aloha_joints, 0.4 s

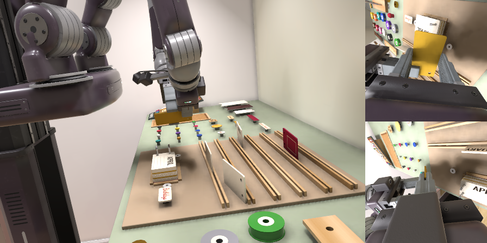R joints 15 14 50 107 69 47 -79, 330 -101 142, 2 71 -71, -1 -71 -71, 2. L joints -25 31 27 124 115 46 -93, 293 -79 133, -1 -71 -70, 2 70 -71, 55. Torso joints 747. Base. Camera 275 -832 292, 5 97 -23, 99 -9 -12
[-0.433, 0.533, 0.474, 2.169, 2.015, 0.803, -1.620, 0.59, 0.255, 0.244, 0.875, 1.867, 1.207, 0.828, -1.376, 0.03, 0.747, 0.000, 0.000, 0.000]

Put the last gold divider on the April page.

[-0.434, 0.533, 0.474, 2.169, 2.016, 0.802, -1.619, 0.54, 0.262, 0.243, 0.870, 1.870, 1.196, 0.831, -1.371, 0.15, 0.748, 0.000, 0.000, 0.000]
